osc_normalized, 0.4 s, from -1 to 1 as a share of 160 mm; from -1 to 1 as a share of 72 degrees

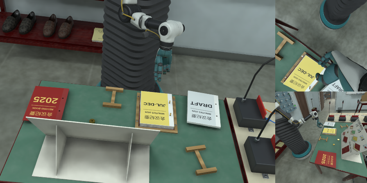R 490 -426 100, 51 -63 -59, -38 45 -81, 29, tips 15 25 124, 24 69 125, 6 69 125, -10 41 66, -21 40 59. Base. Camera 1089 -1397 991, -44 61 -66, 74 66 11

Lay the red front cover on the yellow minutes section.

[0.002, 0.008, 0.001, 0.000, 0.000, 0.000, 0.40, 0.000, 0.000, 0.000, 0.000, 0.000, 0.000, 0.000, 0.000, 0.000, 0.000, 0.000, 0.000, 0.000, 0.000, 0.000, -0.013, -0.053, -0.017]
